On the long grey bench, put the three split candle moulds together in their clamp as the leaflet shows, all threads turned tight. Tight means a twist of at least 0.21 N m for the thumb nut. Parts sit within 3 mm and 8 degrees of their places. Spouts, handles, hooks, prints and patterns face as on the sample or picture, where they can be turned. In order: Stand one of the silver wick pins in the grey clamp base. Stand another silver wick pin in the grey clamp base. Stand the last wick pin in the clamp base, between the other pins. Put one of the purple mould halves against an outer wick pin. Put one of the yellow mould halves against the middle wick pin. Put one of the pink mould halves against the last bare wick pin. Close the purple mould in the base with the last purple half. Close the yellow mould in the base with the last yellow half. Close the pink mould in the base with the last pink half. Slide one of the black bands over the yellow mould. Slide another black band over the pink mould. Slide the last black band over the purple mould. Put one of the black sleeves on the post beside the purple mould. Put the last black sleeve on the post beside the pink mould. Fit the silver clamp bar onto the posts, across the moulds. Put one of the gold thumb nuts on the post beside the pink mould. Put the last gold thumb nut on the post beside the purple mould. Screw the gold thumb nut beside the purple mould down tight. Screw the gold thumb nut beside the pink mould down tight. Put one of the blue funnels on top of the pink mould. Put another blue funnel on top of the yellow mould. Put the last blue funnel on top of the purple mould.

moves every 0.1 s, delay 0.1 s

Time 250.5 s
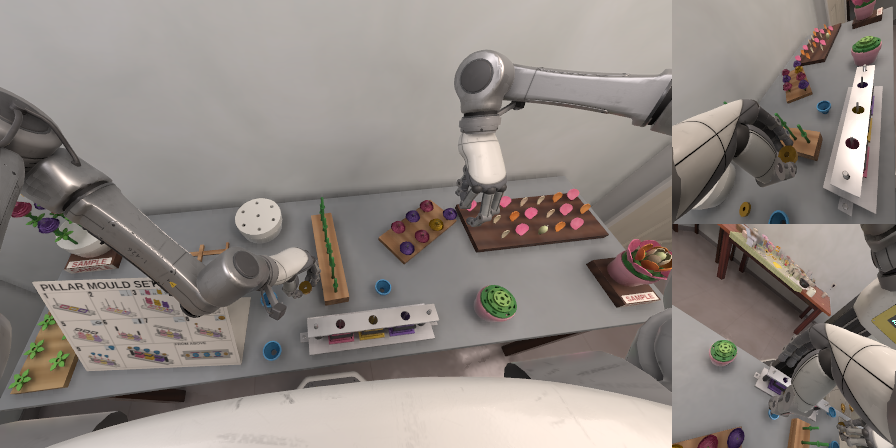C556 R570616342500600500511500401058t513514634i526588636m507588635r489544571e627552316 L484659311511599493444500417024t515472634i526433636m507432635r489454560e394559321 E494555

L511504459500488500500t499489497e511557491
L508512468501491500500t499489497e512550490
L505517479501494500500t499490497e503544484
L502519490500497500500t499490498e495532483
L499515497t499490498
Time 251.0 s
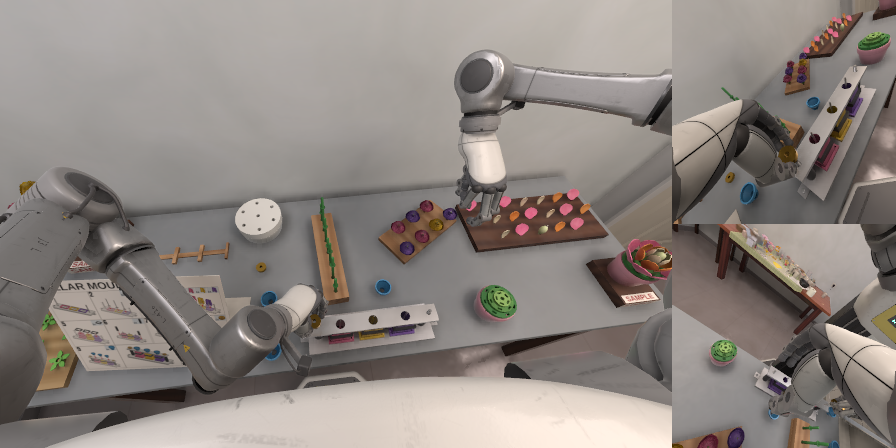C556 R570617342500600500511500401058t513514634i526588636m507588635r489544571e627552316 L489664295512599495459500409023t515472634i526433636m507432635r489454560e398588315 E494555

L498507499t499489498
Lt499489498
Lt499489497
L500499499t499489497
L500500500500500499500t498489497
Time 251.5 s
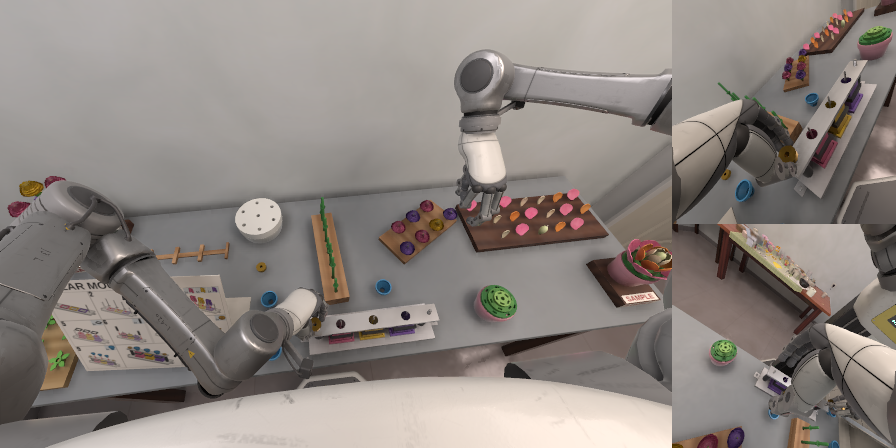C556 R570616342500600500511500401058t513514634i526588636m507588635r489544571e627552316 L489667295512599495459500409023t515472634i526433636m507432635r489454560e397593312 E494555

L501502501500500498500t498490498m500505499
L500505502501500498500t498490498
L499506501t498490497i499505498
L500507499500500499500t498489497
L500508498t498489498
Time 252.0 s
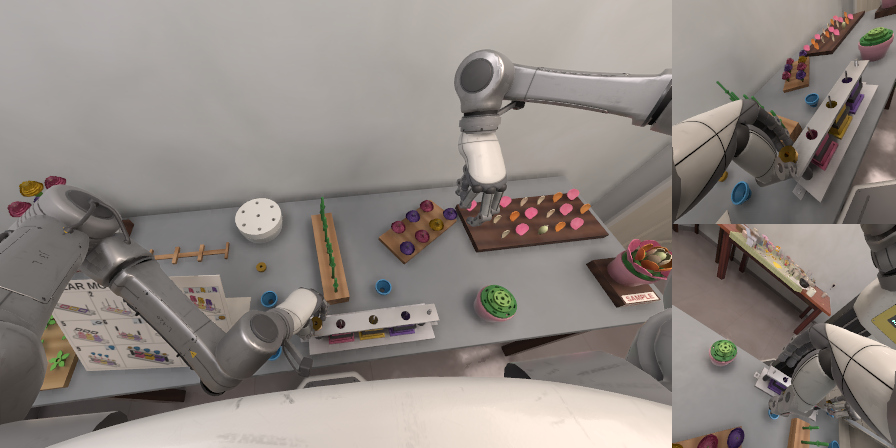C556 R570616342500600500511500401058t513514634i526588636m507588635r489544571e627552316 L489669296514599495459501409024t515472634i526433635m507432636r489454560e396594311 E494555

L499506499t498489498
L499503499t498489498
Lt498489497
Lt498489497
Lt498489497
Lt499495499i500502499m500502499
Lt500500501i500500501m500500501
Lt500501500i500499500m500499500
Lm500499500
Lt500501499i500499499m500499499
Lt500501500i500498500m500498500
